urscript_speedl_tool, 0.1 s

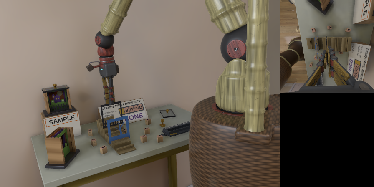R -160 339 1168, -1 100 1, -47 -1 88, 1. Base. Camera 539, -2 26 97, 100 7 0

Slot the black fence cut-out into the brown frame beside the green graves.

speedl(in_tool([0.159, -0.028, -0.117, 0.04, 0.02, -0.58]), a=5)
rq_move(255)
set_base([0.000, 0.000, 0.00])
